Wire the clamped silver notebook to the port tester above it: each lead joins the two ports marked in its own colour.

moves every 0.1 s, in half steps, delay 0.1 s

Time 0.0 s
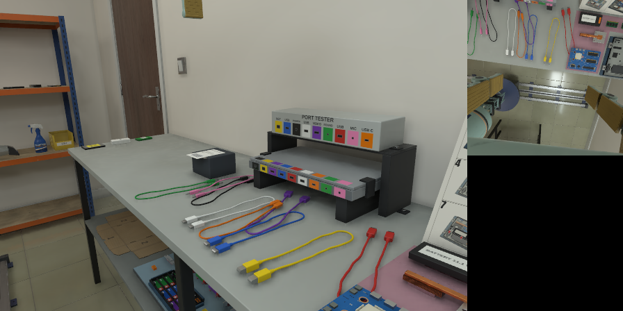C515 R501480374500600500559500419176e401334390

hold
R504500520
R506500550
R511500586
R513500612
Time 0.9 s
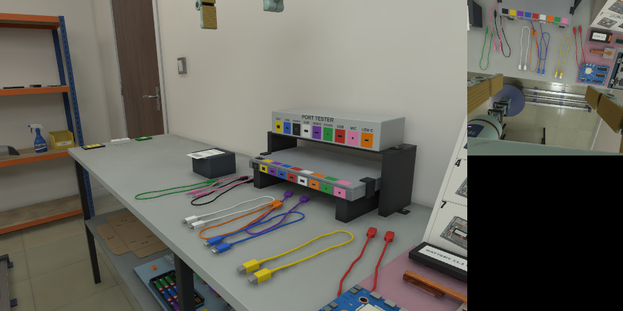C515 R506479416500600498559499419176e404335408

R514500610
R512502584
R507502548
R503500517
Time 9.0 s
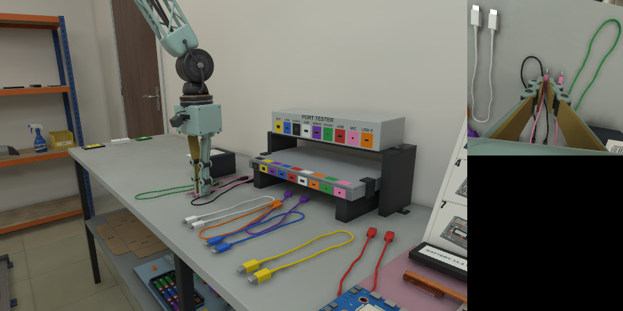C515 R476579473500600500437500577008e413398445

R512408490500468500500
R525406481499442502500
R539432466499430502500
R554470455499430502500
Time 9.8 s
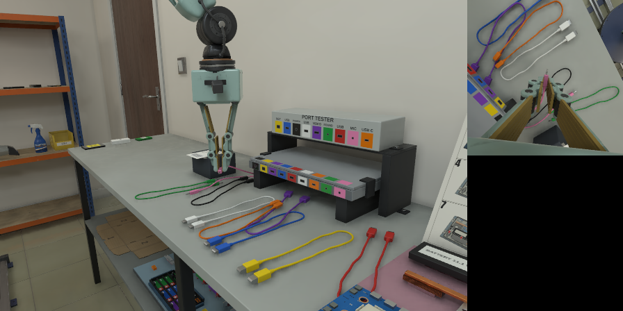C515 R494559458499600501400499498008e412395432

R556502454499430497500
R554502455499430497500
R554500455499430497500
R553500457499430497500
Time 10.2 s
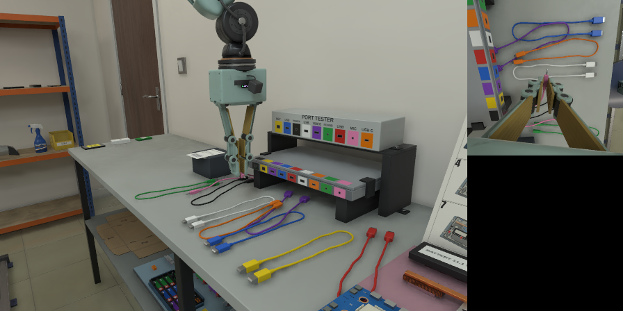C515 R508559447499600501419499441008e419399427

R553502457499430497500
R553500457499430497500
R554500455499430497500
R555502456499428497500
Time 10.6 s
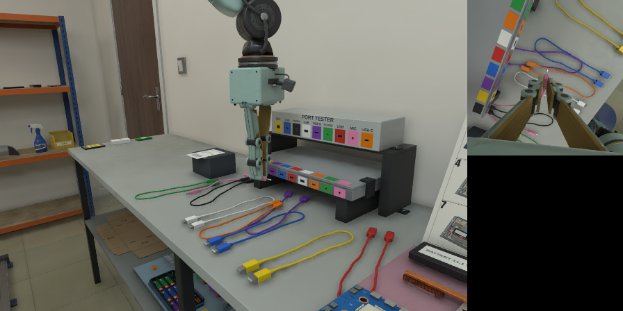C515 R518559439499600501455500411008e426404422

R556500454499428497500
R557500453499430497500
R560500452499430497500
R563502451499430497500
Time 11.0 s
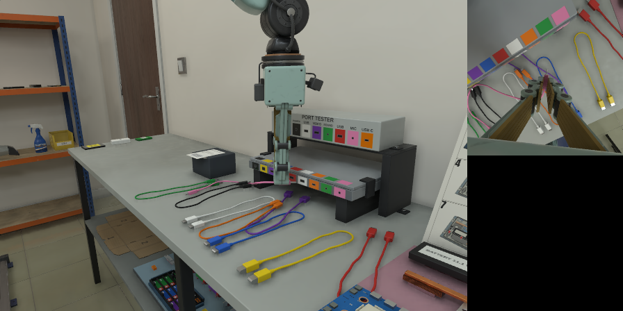C515 R533559427498600501515501401008e434410417

R567502446499430497500
R568504444500432496500
R557514457500448496500
R541524471499468497500
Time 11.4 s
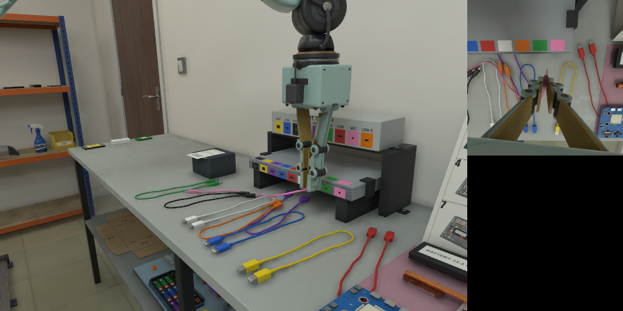C515 R546561417499600501556502417008e443419411

R530524493497486496500
R521516508497496496500
R511506510
hold
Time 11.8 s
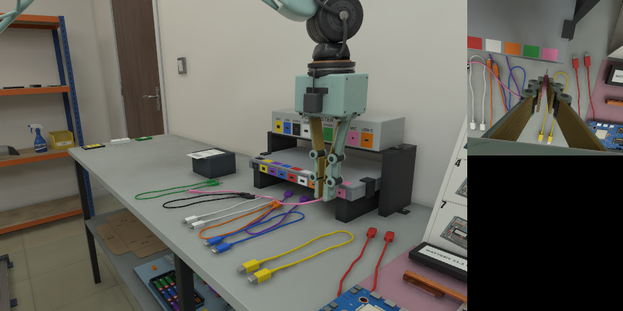C515 R550564417500600499560500420008e446424411

hold
hold
R506500505
R512500508
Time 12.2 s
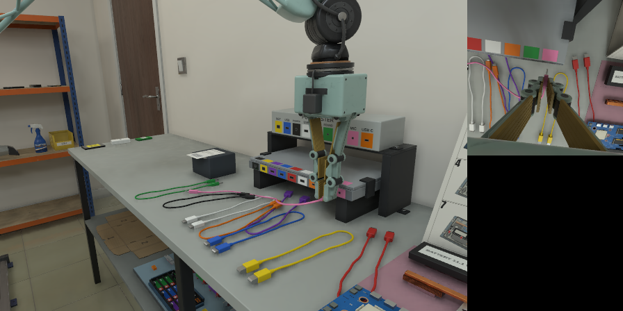C515 R551564418500600500560500420008e446424411

R512500508
R510500507
R508498506
R508500506
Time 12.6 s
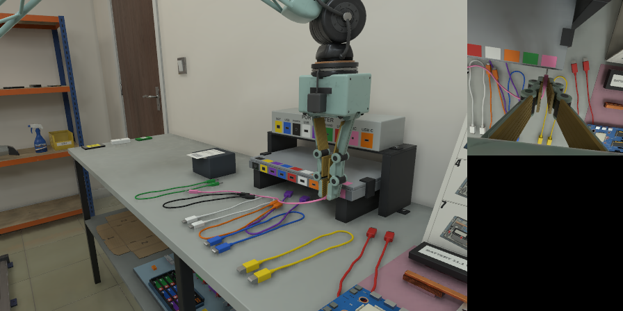C515 R553564419500600500560500420008e448426412

R508500506
R512500508
R513500509
R516500513
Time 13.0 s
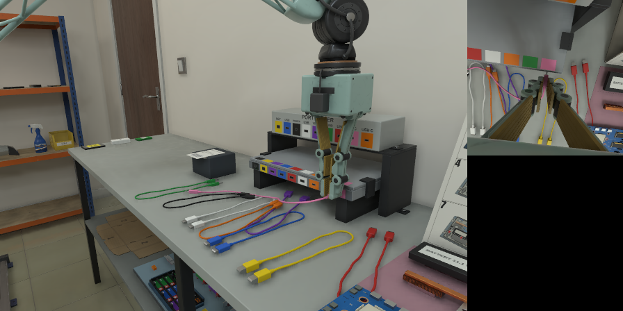C515 R554564420499600499560500420008e449427413

R516500513
R518500513
R519500512
R512500508
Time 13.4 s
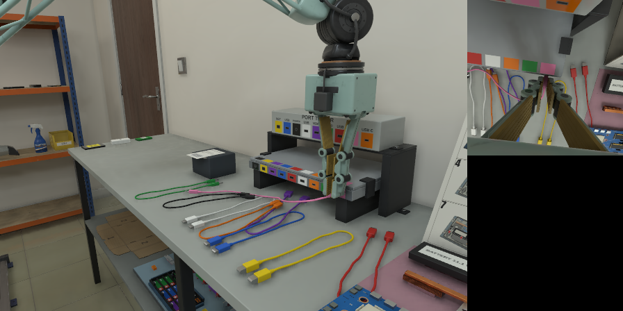C515 R555564421498600499559500420008e451429414

R504500502
R498500499
R496500498
hold
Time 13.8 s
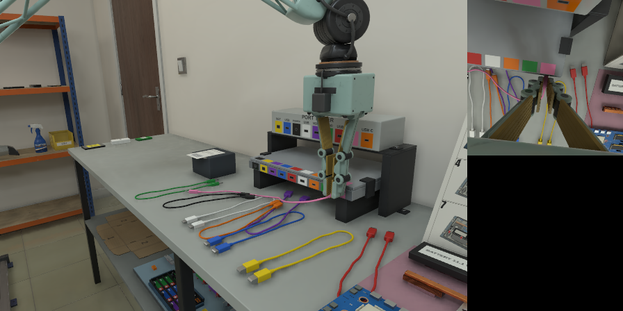C515 R555564421501600500559499419008e449427413

hold
R497498501502500501510
R498498499502500501507
R496498498500498500500
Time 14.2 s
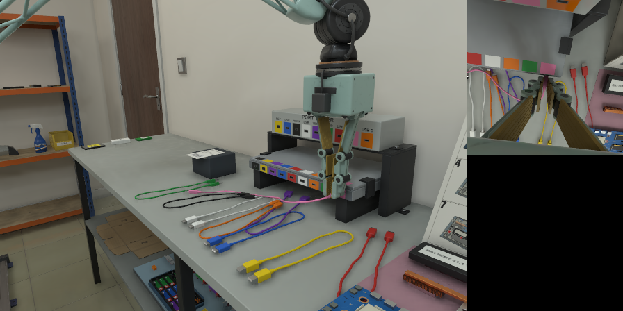C515 R555564421500600500559500419015e449428413

hold
hold
hold
R500486500
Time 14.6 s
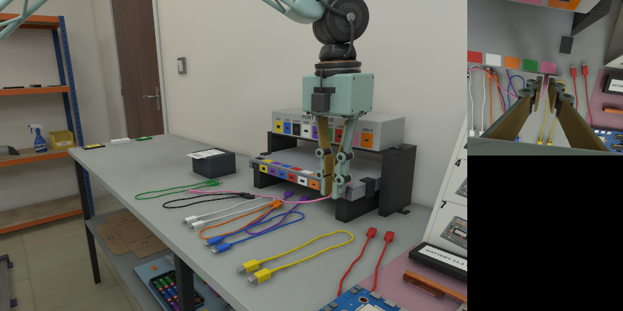C515 R555564421500600500560500420016e449427413

R498458499
R479440505500494500500
R449438517500484500500
R424458536500464500520
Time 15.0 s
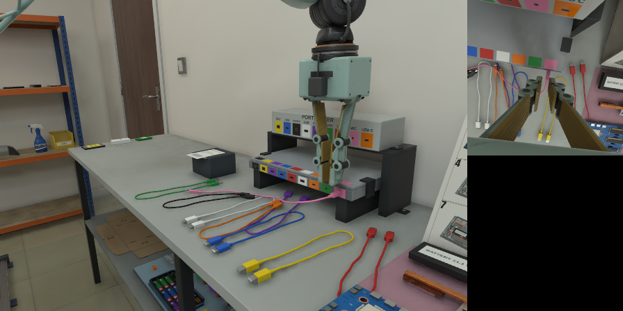C515 R550553423501600500564500423016e442419414

R406486558499440502500
R402510572498424504500
R401516573498418504500
R403512570500416504500
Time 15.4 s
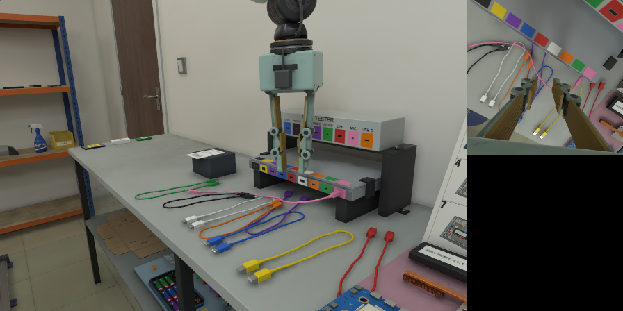C515 R526553438502600499597498474036e429406421

R408512568500416504500
R411514565500414504500
R410514564500414504500
R410512564502416505500
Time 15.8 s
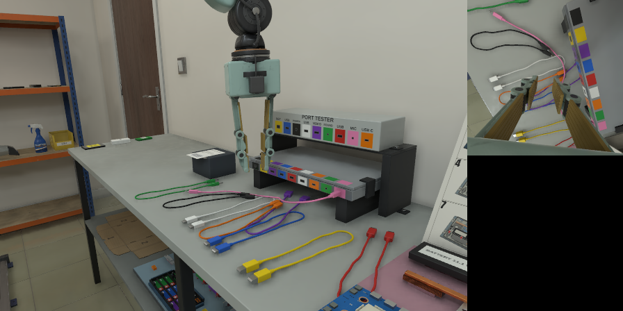C515 R506556453502600499592499538036e418398429

R409514566502416505500
R407516570501414503500
R403516573501416503500
R405514569500422504500
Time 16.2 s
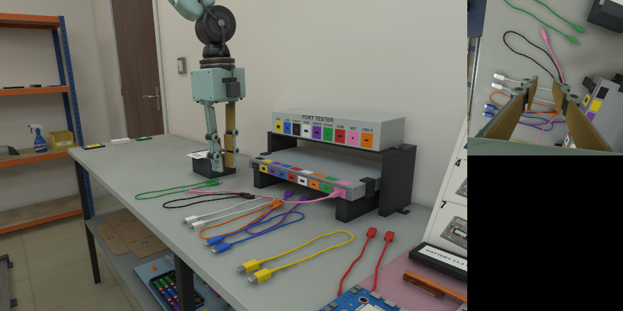C515 R488559466502600499557499582036e407392437

R412514564502434505500
R428512554502454505500
R448508537503474504500
R471504521503490504500
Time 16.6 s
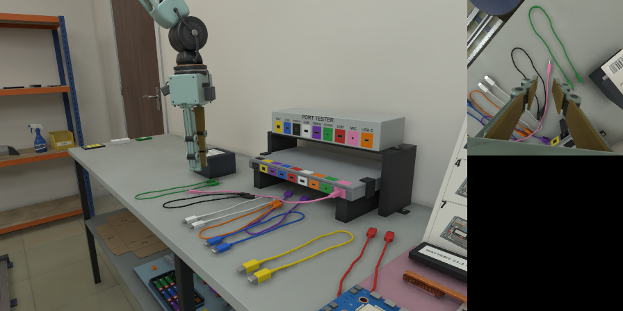C515 R472561477502600499523501597036e400389443

R489502508
hold
hold
hold
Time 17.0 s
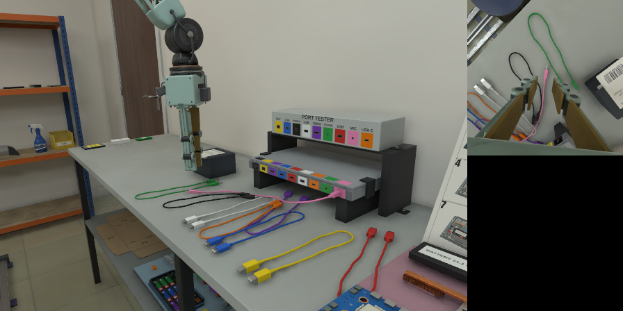C515 R471562478500600500522500598036e400389443

R502532501502500501482
R502562501
R502580501
R500572500
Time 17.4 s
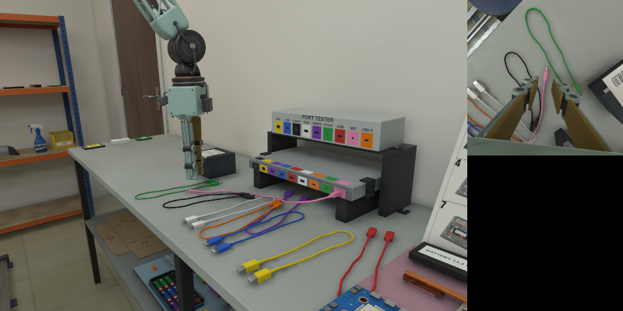C515 R471575478499600500522500598018e407395446

R502556501
R500536500
R498516499
R500506500
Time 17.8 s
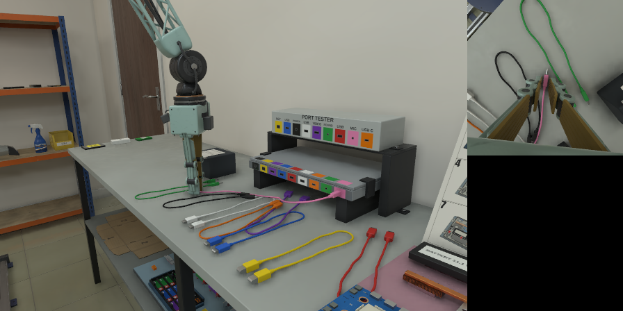C515 R471582478500600500522500598018e412399449

R500502500500500500491
R500502500500500500482
hold
R500500500
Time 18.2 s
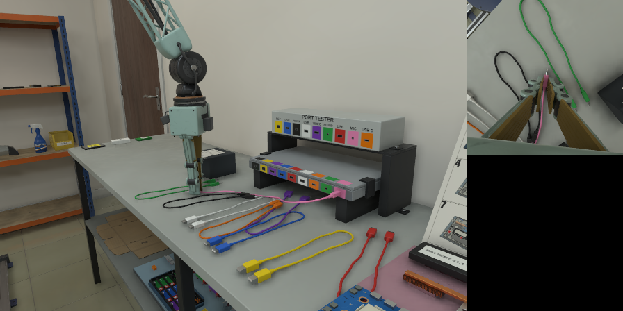C515 R471582478500600500522500598009e412399449

hold
hold
R500472500
R503438499500502500500
R509406496500520500500
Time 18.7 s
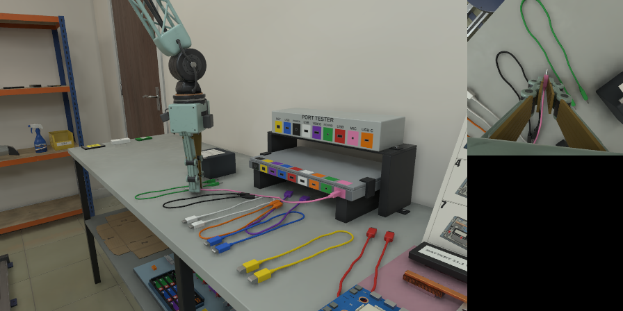C515 R471575478501600501522499597008e408396447

R523396489499540502500
R555408474499556502500
R589434460499566502500
R607456451499574502500
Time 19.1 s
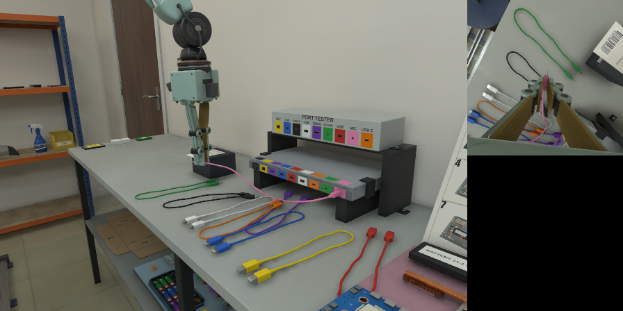C515 R485555472499600501564500577008e403390439

R614464447500580500500
R614468447499582497500
R614470445497584496500
R614468445497586496500
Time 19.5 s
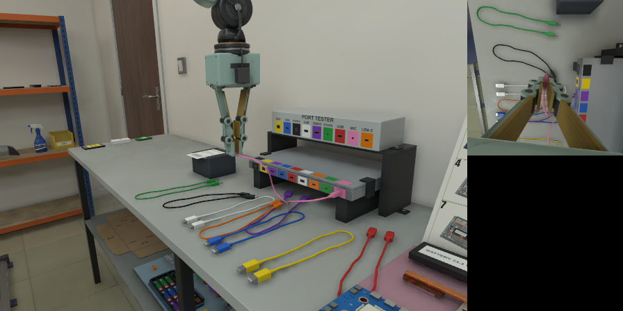C515 R510547460498600501597501524008e415396433

R616468446497586496500
R615468448497584496500
R616468446497582496500
R614468445497580496500
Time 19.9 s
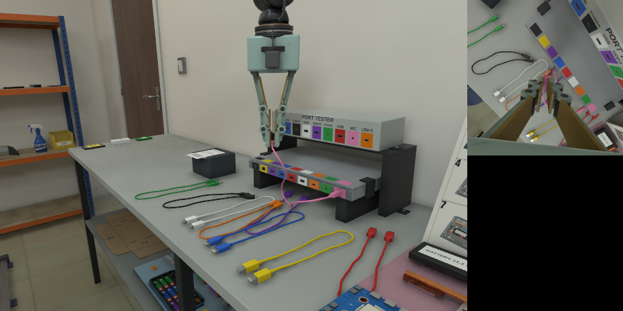C515 R535539449498600500593502462008e428406427

R614470447497576496500
R613474449498568495500
R605480452498558495500
R575502466500540496500
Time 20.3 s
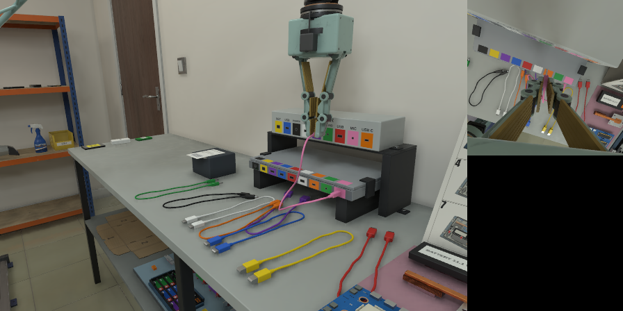C515 R555533439498600500568501426008e443421422

R546526485499522497500
R530530499497510496500
R522522509
R512510508
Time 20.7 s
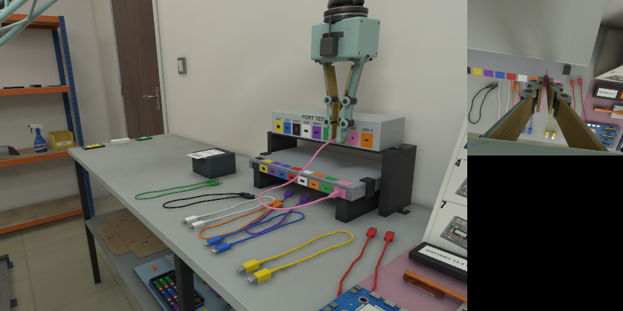C515 R563538439499600500560500420008e449429422

hold
hold
hold
hold
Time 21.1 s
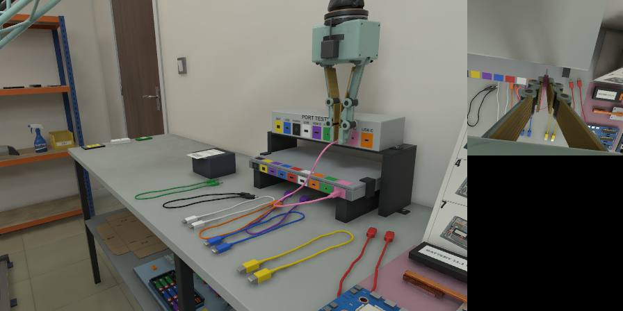C515 R563538439500600500560500420008e449429422

hold
hold
hold
hold
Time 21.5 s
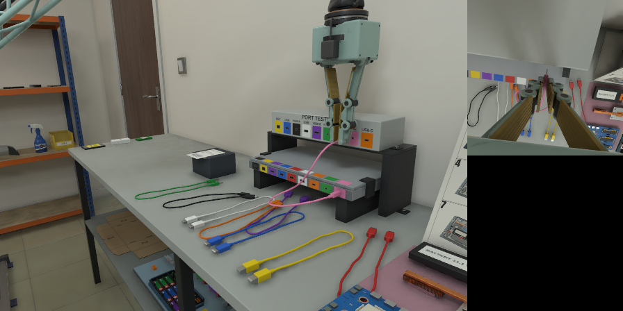C515 R563538439500600500560500420008e449429422

hold
hold
R507500504
R512498508
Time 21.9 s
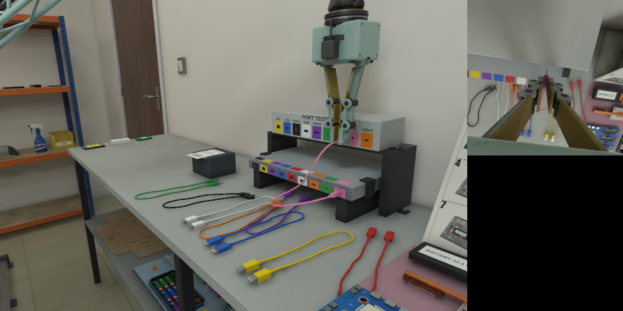C515 R564538439500600500560500420008e450429422

R513500509
R510500507
R508500506
R508500506
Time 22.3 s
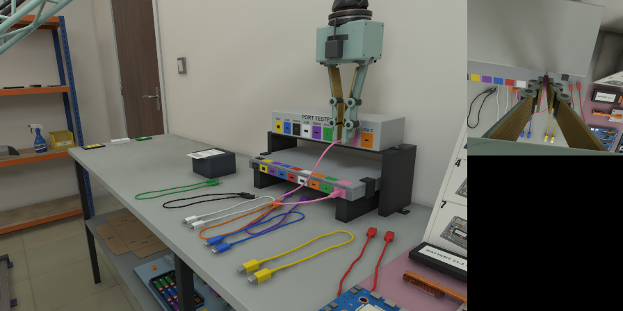C515 R566538441500600500560500420008e452432423

R510500507501500498500
R512500508
R513500509
R516500513
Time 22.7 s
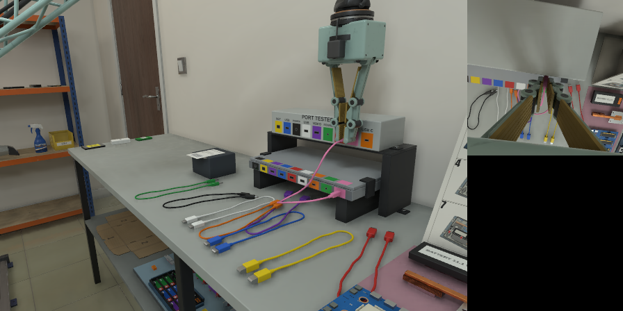C515 R568538442499600500560500420008e453435424

R516500513
R520500514
hold
hold
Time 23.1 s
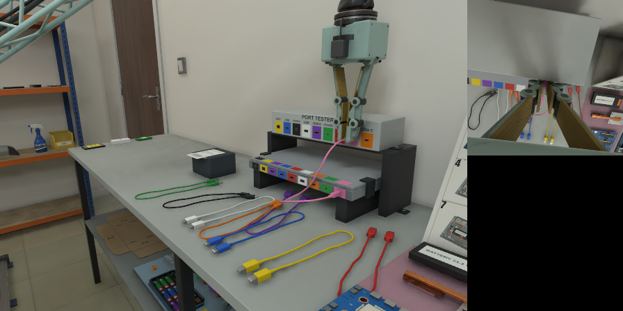C515 R569538443498600499560500420008e455438425

R505500503
R498500499
R496500498
hold
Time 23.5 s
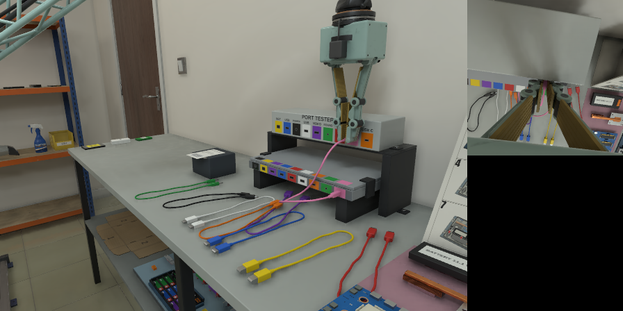C515 R569538443501600500560500420008e453434424

hold
R498500499499500502510
R498500499499500502507
hold
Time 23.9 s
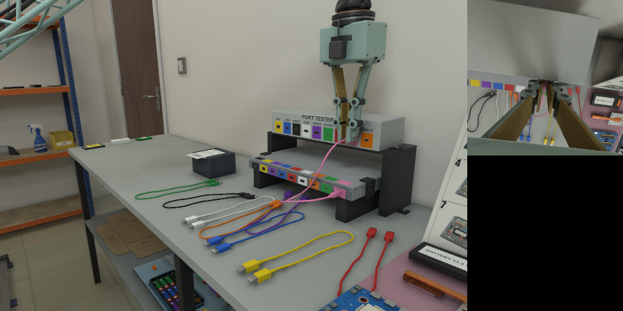C515 R569538443500600500560500420008e453435424

hold
hold
R498500499
R496486498
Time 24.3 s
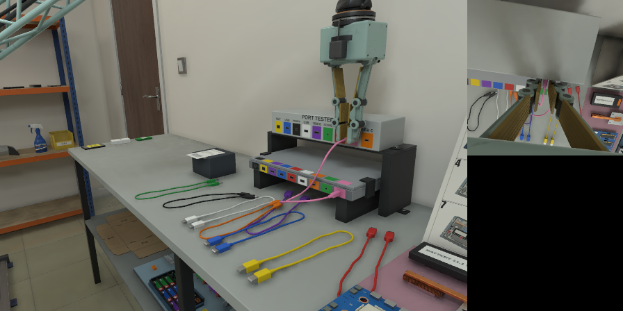C515 R569538442500600500560500420016e453435424

R495464497
R485454490
R474468480
R472484479
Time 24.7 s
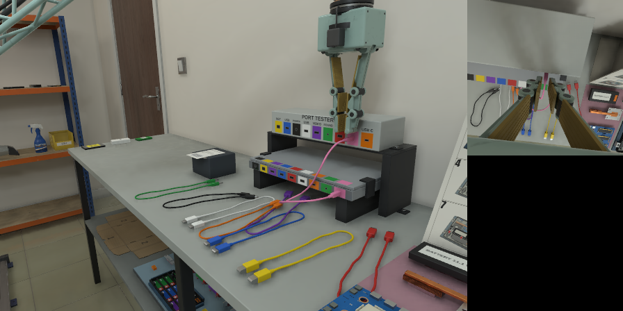C515 R564531439500600500560500420016e450429423

hold
hold
R501502498
hold
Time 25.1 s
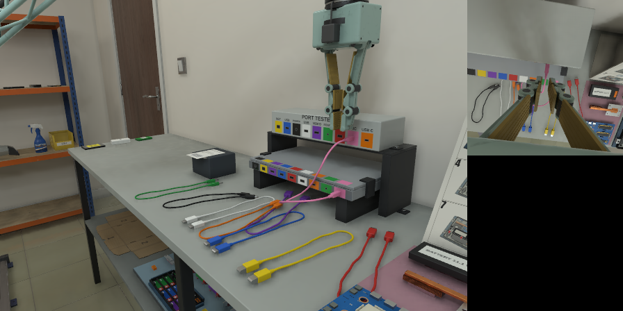C515 R563530439500600500560500420016e448427422

hold
R473502513500488500484
R442504527500476500500
R418500539501464498500
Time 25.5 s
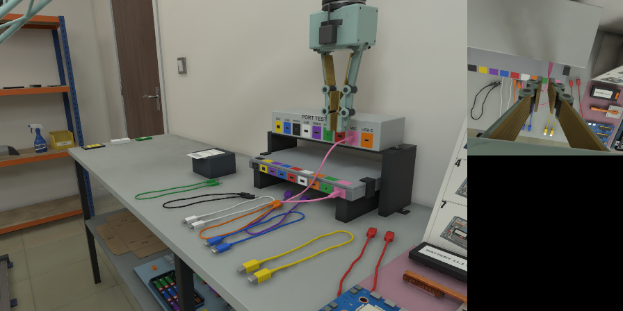C515 R557531441500600500567500425003e444422423

R411502543500460500500
R424500536499470502500
R450500524499484502500
R477502511
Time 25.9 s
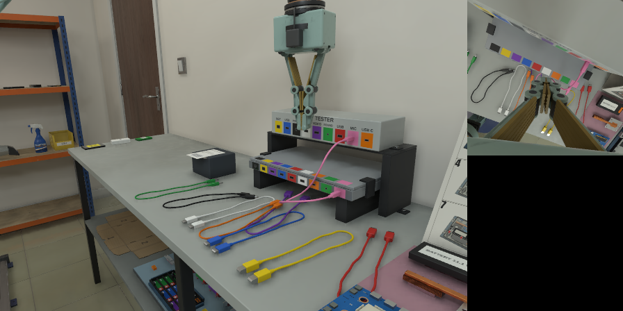C515 R542531449502600500581498442000e431409427

hold
hold
hold
R470504505502506501500
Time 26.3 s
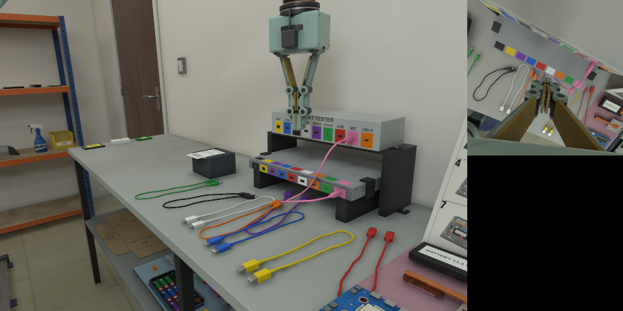C515 R540532449500600500581500442000e431409427

R442516509500512500539
R433550509500520500500
R444590510499524502500
R461610507499524502500
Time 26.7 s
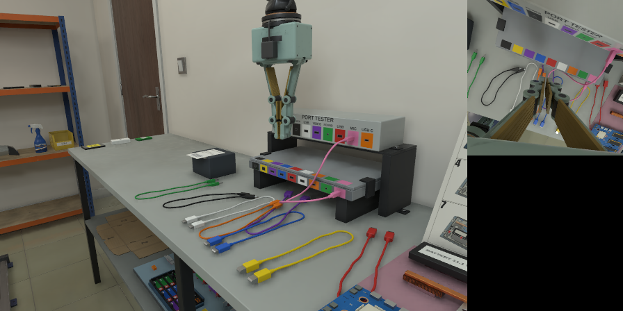C515 R527546451500600500571499430023e426404428

R475600505502522501500
R491578500502516501500
R496554498
R497524501500502500500
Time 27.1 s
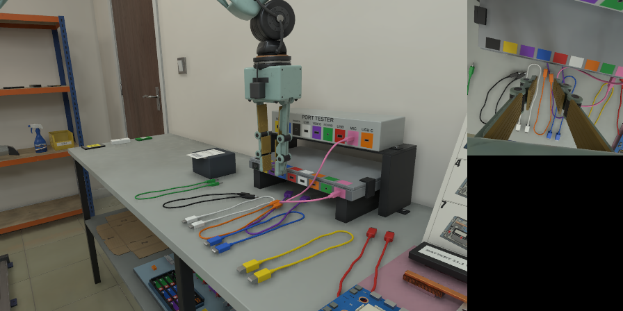C515 R525561452500600500564500423039e431409429

hold
hold
hold
R487514487500500500474
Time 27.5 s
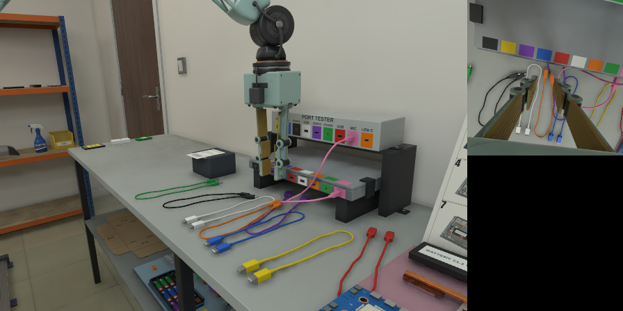C515 R525562451500600500564500423039e431409430

R470530474
R464550469
R467564472
R479566483
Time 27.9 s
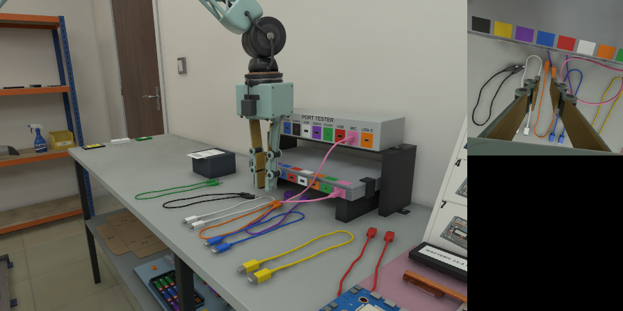C515 R518574445500600500564500423013e431409427

R492554494
R500538500
R500528500
R500514500
